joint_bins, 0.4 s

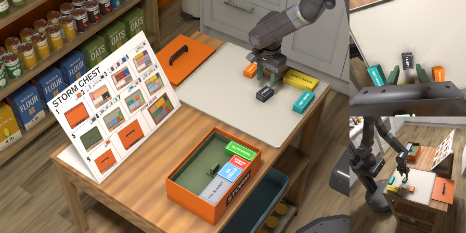R joints 3 41 95 0 44 -85, 513 -92 83, -1 0 -100, 99 -15 -1, 45. Torso joints 505. Camera -39 1092 1215, 44 -54 -71, -80 -60 -4

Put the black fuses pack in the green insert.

128 133 128 128 123 128 104 128
